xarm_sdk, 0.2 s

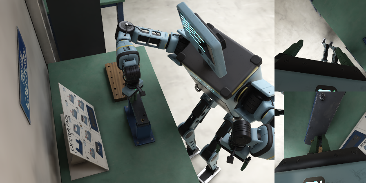R 460 -205 167, 0 0 -100, 98 18 0, 12. L 387 372 278, -1 0 -100, 17 -99 0, 110. Base. Camera 1078 647 1510, -38 -51 -77, -79 62 -1
right.set_servo_cartesian([460.5, -205.1, 167.4, -180.0, 0.0, 100.2])
right.set_gripper_position(94)
left.set_servo_cartesian([387.0, 371.9, 278.1, -179.7, 0.5, 9.7])
left.set_gripper_position(850)
base.move(0.0, 0.0, 0.0)

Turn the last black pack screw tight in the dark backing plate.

right.set_servo_cartesian([461.7, -204.4, 166.3, -179.9, 0.0, 72.6])
right.set_gripper_position(3)
left.set_servo_cartesian([387.5, 372.0, 277.5, -179.8, 0.5, 9.7])
base.move(0.1, 0.1, 0.0)
